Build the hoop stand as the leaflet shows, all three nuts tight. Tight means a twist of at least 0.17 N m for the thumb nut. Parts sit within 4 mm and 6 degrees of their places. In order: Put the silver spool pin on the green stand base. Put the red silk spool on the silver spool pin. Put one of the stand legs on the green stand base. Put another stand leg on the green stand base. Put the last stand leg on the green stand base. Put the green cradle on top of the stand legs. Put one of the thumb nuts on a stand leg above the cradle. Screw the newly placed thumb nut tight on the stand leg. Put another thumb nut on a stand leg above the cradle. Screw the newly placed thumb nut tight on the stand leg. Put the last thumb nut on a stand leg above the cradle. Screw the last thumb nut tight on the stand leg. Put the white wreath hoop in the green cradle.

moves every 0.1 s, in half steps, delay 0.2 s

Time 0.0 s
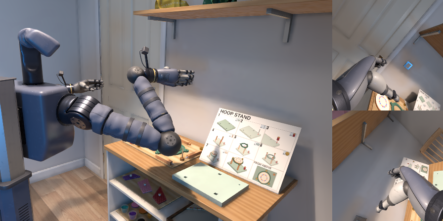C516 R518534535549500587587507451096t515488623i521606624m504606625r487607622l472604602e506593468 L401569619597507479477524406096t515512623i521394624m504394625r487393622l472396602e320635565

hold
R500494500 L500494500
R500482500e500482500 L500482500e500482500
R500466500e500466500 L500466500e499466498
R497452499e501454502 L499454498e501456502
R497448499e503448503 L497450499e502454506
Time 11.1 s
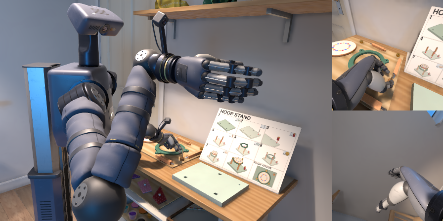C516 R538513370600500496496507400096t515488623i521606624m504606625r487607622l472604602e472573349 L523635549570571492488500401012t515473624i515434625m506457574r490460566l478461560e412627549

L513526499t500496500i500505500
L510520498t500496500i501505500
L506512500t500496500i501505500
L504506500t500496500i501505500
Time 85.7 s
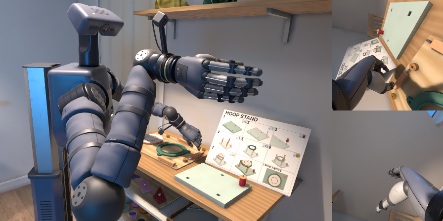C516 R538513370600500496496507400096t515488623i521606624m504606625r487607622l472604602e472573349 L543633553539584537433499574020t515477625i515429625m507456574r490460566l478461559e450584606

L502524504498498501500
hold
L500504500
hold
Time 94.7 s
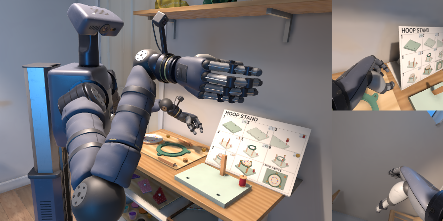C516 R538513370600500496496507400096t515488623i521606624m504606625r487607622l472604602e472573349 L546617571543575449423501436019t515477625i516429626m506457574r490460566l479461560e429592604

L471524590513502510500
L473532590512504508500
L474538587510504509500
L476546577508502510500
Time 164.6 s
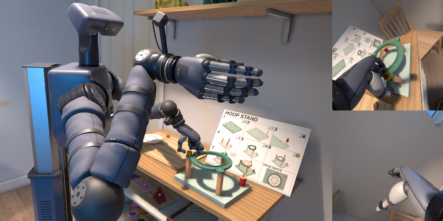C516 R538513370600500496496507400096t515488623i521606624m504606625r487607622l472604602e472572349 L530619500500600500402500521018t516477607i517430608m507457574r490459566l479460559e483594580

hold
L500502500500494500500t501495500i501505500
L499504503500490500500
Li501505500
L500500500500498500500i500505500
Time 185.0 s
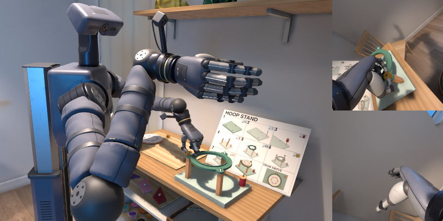C516 R538513370600500496496507400096t515488623i521606624m504606625r487607622l472604602e472572349 L531620500500600501444499583010t518471607i519437608m507456566r491460559l479461553e482583590

L499504498500598500500m500499499r499499499l500499499
L499504498501592502500
L499504498501580502500
L498504501501562502500r500498499l500499499
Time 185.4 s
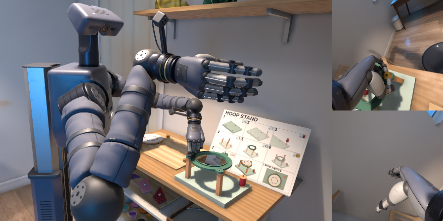C516 R538513370600500496496507400096t515488623i521606624m504606625r487607622l472604602e472572349 L531620499501600500513500599010t520471607i519437608m507456563r490459557l479460552e489580584

L498504501501544502500
L498504501500526500500
L498504501500512500500
L499504503
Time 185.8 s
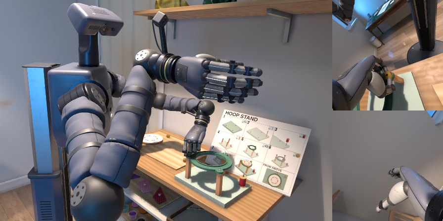C516 R538513370600500496496507400096t515488623i521606624m504606625r487607622l472604602e472572349 L531620499500600500556500583010t522471607i519437609m507455563r490458556l478458551e496579575

hold
hold
Lt498484493i503517490
Lt498494498i501507497
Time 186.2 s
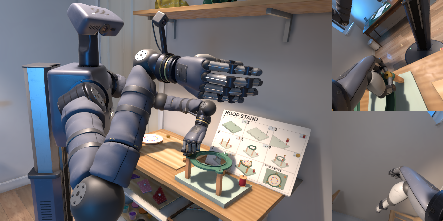C516 R538513370600500496496507400096t515488623i521606624m504606625r487607622l472604602e472572349 L531620499500600500560500580010t522471607i518437609m507455563r490457556l478458550e497579575

Lt500501500i501500500
Lt500502500i501498500
Lt500504500i500496500
Lt500505500i500496500
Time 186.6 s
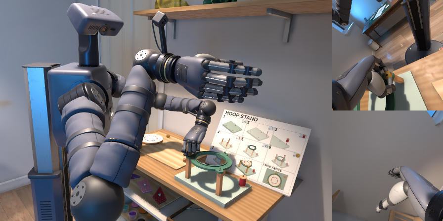C516 R538513370600500496496507400096t515488623i521606624m504606625r487607622l472604602e472572349 L531620499500600500560500580012t523472607i518436609m507455563r490457556l478458550e497579574

Lt497505500i499493499m500501505r500502503l500501501
Lt496502500i499496499m500500506r500502506l500502505
Lt496500500m500500506r500502506l500502504
Lm500500506r500500503l501501506
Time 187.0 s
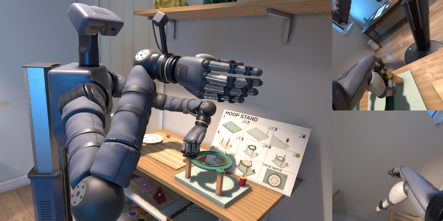C516 R538513370600500496496507400096t515488623i521606624m504606625r487607622l472604602e472572349 L531620499500600500561500580020t520478607i518429608m507456567r490459559l478459552e497579574

Lt498499500r500500502
Lm500501504r500500502l501500504
Lr500501503l500500502
Lr500500502
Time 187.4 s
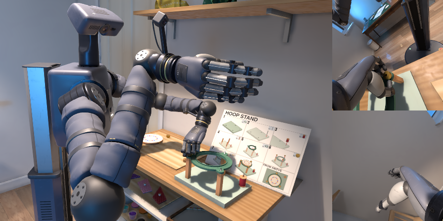C516 R538513370600500496496507400096t515488623i521606624m504606625r487607622l472604602e472572349 L531620499500600500561500580019t517477607i517429608m507456573r490459563l479461558e497579574

Lr500500502
Lt499503500i499498500
L500494500
L498486501
L499478507500498500500t500501500i500499500
L499474518500494500500
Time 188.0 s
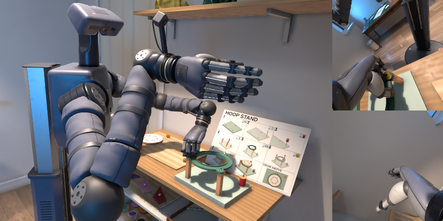C516 R538513370600500496496507400096t515488623i521606624m504606625r487607622l472604602e472572349 L531619499500600500561500580022t516479607i516427608m507457574r490460566l479461559e497579574

L495480539500488500500
L489490561500482500500
L485502584500476500500
L483512600500472500500e429490580
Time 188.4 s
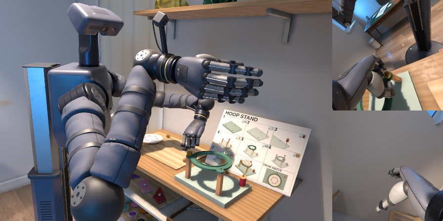C516 R538513370600500496496507400096t515488623i521606624m504606625r487607622l472604602e472572349 L530615505500600500555500583023t516480607i516427608m507457574r490460566l479461559e495577579

L483518605501470502500
L483518605501468502500
L483518605500468500500
L485518604500470500500
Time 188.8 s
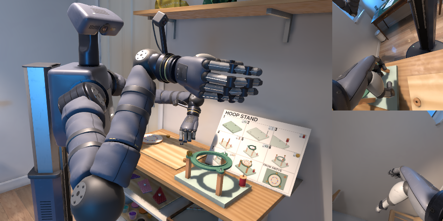C516 R538513370600500496496507400096t515488623i521606624m504606625r487607622l472604602e472572349 L526617527500600500536500593023t516480607i517427608m507457574r490460566l479461559e480575595

L483518605500470500500
L484518607500470500500
L483518605500470500500
L483518605500468500500e432462529
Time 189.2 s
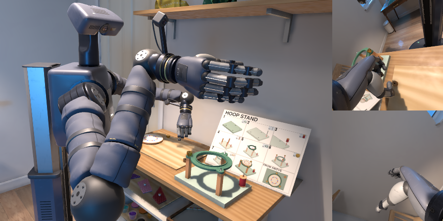C516 R538513370600500496496507400096t515488623i521606624m504606625r487607622l472604602e472572349 L523621550500600500513500599023t516480607i517427608m507457574r490460566l479461559e462572607

L485518604500468500500
L485518604502470499500
L483518605502470499500
L483518605500470500500
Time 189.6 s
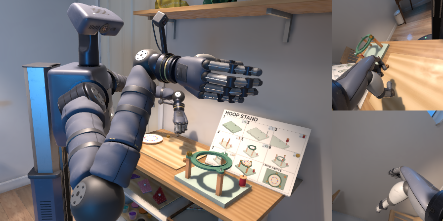C516 R538513370600500496496507400096t515488623i521606624m504606625r487607622l472604602e472572349 L519626576500600500486500599023t516480607i517427608m507457574r490460566l479461559e443563614

L483518605500468500500
L483518605500468500500
L483518605501470502500
L485518604503470501500
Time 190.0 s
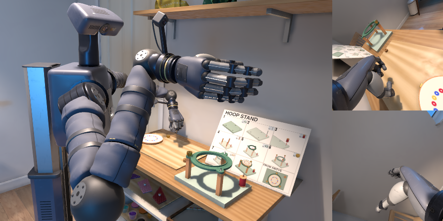C516 R538513370600500496496507400096t515488623i521606624m504606625r487607622l472604602e472572349 L515629597500600500465500594023t516480607i517427608m507457574r490460566l479461559e437558616

L486522597502472499500
L486526586500474500500
L490532565500480500500
L493536544502488499500
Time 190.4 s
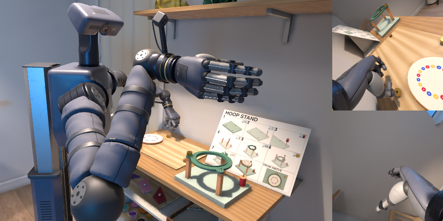C516 R538513370600500496496507400096t515488623i521606624m504606625r487607622l472604602e472572349 L512634621500600500443500582023t516480607i517427608m507457574r490460566l479461559e434557616

L496532521502494499500
L499524507
L500512500
hold
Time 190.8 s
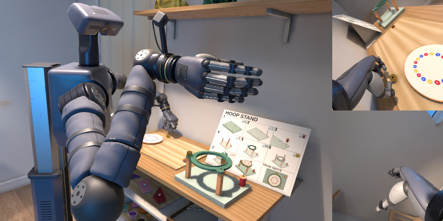C516 R538513370600500496496507400096t515488623i521606624m504606625r487607622l472604602e472572349 L511641627500600500438500579023t516480607i517427608m507457574r490460566l479461559e435560616

hold
L500500500
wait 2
L499512498500494500500t501496500i501504500
L499526498500492500500t501495500i501505500
L499532498500494500500i501505500
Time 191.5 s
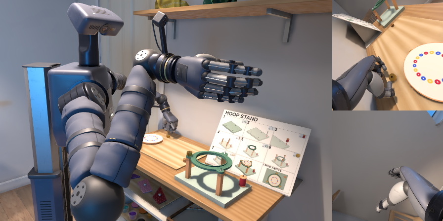C516 R538513370600500496496507400096t515488623i521606624m504606625r487607622l472604602e472572349 L511642627500600500438500579023t516480607i517427608m507457574r490460566l479461559e436561615

L500530500t500497500i500505500
L500522500i500505500e511508500
L500514500t500498500i500505500
L501506502500500500500t501498500i501505500
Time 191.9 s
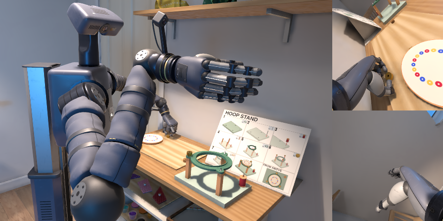C516 R538513370600500496496507400096t515488623i521606624m504606625r487607622l472604602e472572349 L511648627500600500435500576015t517475607i518433608m507457574r490460566l479461559e436563615

Lt500497500i500501500
Lt500499499i500502499
Lt500496498i501505498m500500497r500500498l500500498
Lt501494497i502508496r500500497
